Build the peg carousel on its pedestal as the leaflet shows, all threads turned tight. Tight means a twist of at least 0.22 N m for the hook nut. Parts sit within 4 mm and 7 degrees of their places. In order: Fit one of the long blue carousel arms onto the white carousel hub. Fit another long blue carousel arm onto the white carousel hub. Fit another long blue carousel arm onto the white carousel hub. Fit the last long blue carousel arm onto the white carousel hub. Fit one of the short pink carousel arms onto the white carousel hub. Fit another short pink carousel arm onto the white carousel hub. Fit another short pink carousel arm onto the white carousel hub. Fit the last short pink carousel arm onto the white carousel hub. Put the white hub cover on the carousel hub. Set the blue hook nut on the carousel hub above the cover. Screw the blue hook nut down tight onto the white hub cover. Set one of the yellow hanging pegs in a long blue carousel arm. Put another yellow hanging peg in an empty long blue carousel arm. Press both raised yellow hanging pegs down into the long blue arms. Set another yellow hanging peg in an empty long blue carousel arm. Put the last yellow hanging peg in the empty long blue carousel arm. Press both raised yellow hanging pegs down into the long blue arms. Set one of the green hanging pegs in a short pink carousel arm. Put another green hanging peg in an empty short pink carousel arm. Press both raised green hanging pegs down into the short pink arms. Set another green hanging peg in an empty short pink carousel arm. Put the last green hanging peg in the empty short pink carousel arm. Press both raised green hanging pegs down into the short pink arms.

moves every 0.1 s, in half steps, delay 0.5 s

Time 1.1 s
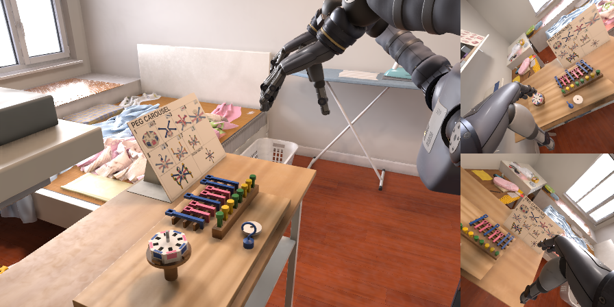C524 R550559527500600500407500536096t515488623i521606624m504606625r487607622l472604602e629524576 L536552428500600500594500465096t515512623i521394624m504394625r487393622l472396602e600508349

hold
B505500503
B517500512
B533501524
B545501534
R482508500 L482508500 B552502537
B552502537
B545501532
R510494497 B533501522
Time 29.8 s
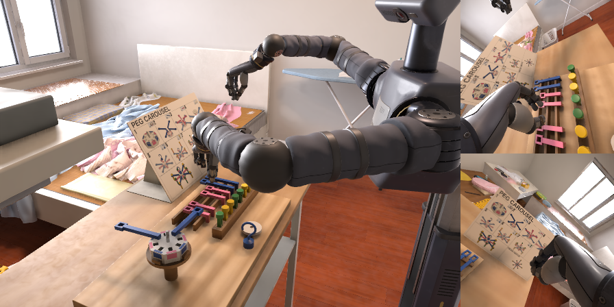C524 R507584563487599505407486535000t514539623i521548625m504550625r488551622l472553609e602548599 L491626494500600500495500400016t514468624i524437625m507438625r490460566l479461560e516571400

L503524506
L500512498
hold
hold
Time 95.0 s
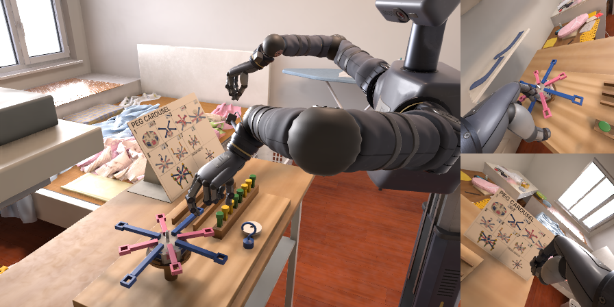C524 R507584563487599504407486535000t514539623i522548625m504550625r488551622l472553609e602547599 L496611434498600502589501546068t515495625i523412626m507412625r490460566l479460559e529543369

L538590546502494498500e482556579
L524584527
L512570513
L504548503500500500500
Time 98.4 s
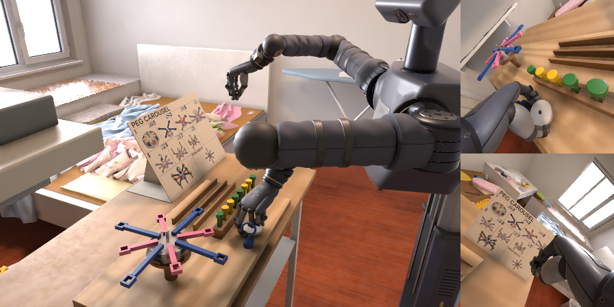C524 R507584563487599504407486535000t514539623i522548625m504550625r488551622l472553609e602547599 L517650461500600500583500556052t515489625i523420625m507423626r490460566l478461559e515566408

L500434498r500500497l500500498
L493416495m500508498r500500497l500500498e503442477
L489400491500502500500e508430471
L482392484i500507499r500499498l500499498e513430458
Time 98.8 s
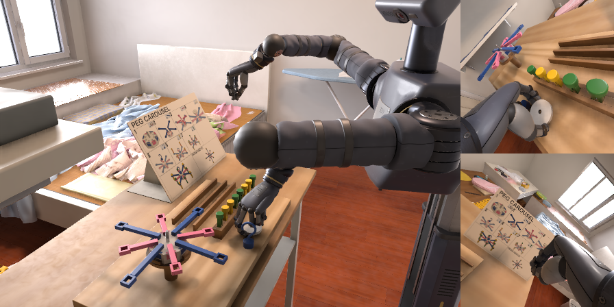C524 R507584563487599504407486535000t514539623i522548625m504550625r488551622l472553609e602547599 L517649461500600500583500556050t515486624i524420626m507423625r490460563l479460557e515564408

L473394475500504500500e519436445
L462400467500506500500e524442434
L450410458500508500500t501486499r500499499l500499498e529454426
L437424449500510500500e532468419
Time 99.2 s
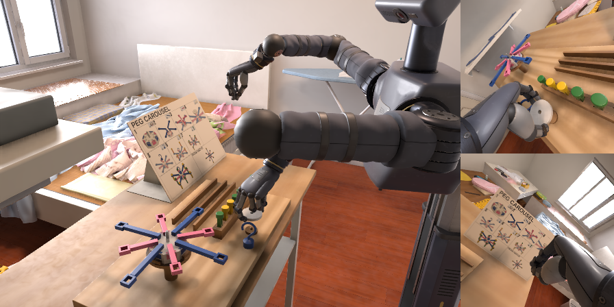C524 R507584563487599504407486535000t514539623i521548625m504550625r488551622l472553609e602547599 L516633460500600500583500556049t515486624i523421625m506423625r490460559l479460554e516552403

L426442439500510500500e534484417
L419462432498510500500i499506500r499499499e532498419
L414484428498512500500e531512428
L414502428500512500500e530518434
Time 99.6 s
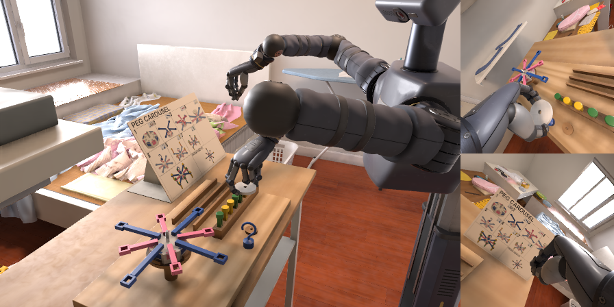C524 R507584563487599504407486535000t514539623i521548625m504550625r488551622l472553609e602547599 L510610454500600500585500552049t515487624i524421625m506423625r490459558l478459552e522540388

L415518430500512500500
L417536434500512500500
L423552435500512502500
L437558445500510502500
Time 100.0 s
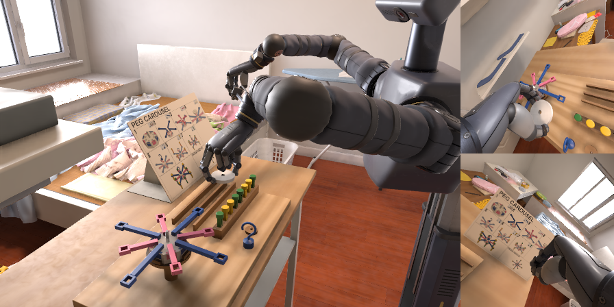C524 R507584563487599504407486535000t514539623i521548625m504550625r488551622l472553609e602547599 L493599440500600500589500546049t515487624i523421625m506423625r490458556l478458551e529539371

L457560465500506502500
L478552483e498516498
L493536495e496508502
L500518502
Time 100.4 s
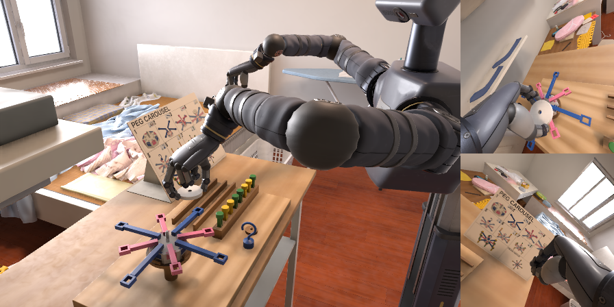C524 R507584563487599504407486535000t514539623i521548625m504550625r488551622l472553609e602547599 L473605423501600500593499536049t515487624i523421626m506423625r490458556l478458551e534546361

L502508502
L500502500
hold
Ri501503500
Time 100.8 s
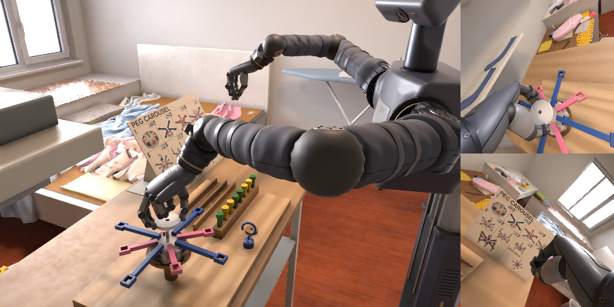C524 R507584563487599504407486535000t514539623i521548625m504550625r488551622l472553609e602547599 L466616417500600500594500533049t515487624i523421626m506423625r490458556l478458551e534550359

hold
hold
hold
Ri500502500 L500504498504502501500
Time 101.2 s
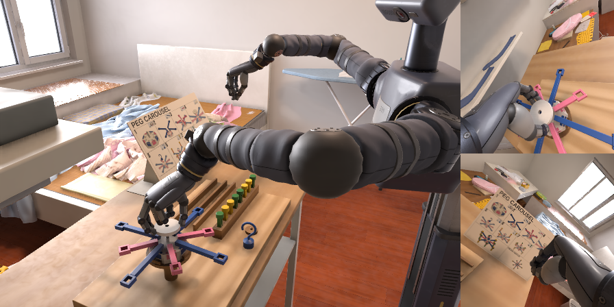C524 R507584563487599504407486535000t514539623i522548625m504550625r488551622l472553609e602547599 L466617418500600500594500534049t515487624i523421626m506423625r490458556l478458551e534551359

L498510496506502501500
L500512496504500501500
L500512500
L500516500
L500518500
L500514500
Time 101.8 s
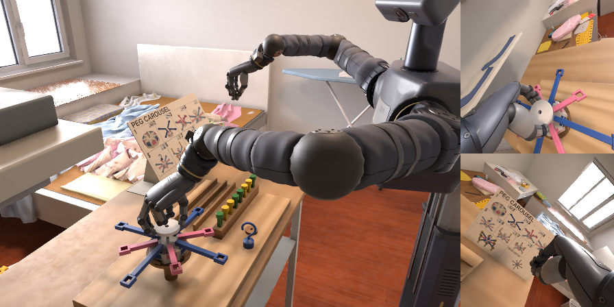C524 R507584563487599504407486535000t514539623i522548625m504550625r488551622l472553609e602547599 L466619417499600503594500533049t515487624i523421626m506423625r490458556l478458551e534552358

L500510500
hold
hold
hold
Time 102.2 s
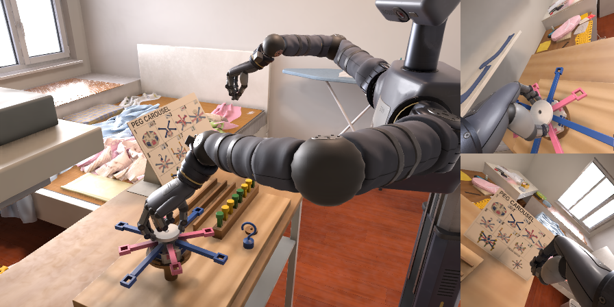C524 R507584563487599504407486535000t514539623i521548625m504550625r488551622l472553609e602547599 L466622417499600503594500533049t515487624i523421626m506423625r490458556l478458551e534554358

hold
Lt501489499i500505499m500505499r500499500
Lt500496500i500502500m500502500
Lt500501500i500499500m500499500r500501500
